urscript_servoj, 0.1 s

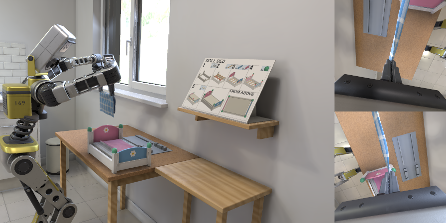R joints 115 31 -87 98 -74 94 -17, 437 -82 341, 18 9 -98, 98 -7 17, 2. L joints 120 32 -94 95 -72 95 -31, 452 112 341, 17 -1 -99, -98 7 -17, 2. Torso joints 367. Base. Camera -325 -1595 547, 61 77 -18, 79 -61 6
servoj([2.0132, 0.5427, -1.5164, 1.7134, -1.2836, 1.6360, -0.3009]) # right
rq_move(250) # right
servoj([2.0862, 0.5546, -1.6319, 1.6561, -1.2607, 1.6585, -0.5335]) # left
rq_move(250) # left
set_torso([0.367])
set_base([0.000, 0.000, 0.0000])

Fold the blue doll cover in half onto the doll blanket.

servoj([2.0141, 0.5420, -1.5175, 1.7135, -1.2842, 1.6362, -0.2919]) # right
rq_move(255) # right
servoj([2.0865, 0.5557, -1.6318, 1.6585, -1.2620, 1.6576, -0.5333]) # left
rq_move(255) # left
set_base([0.000, 0.000, -0.1138])
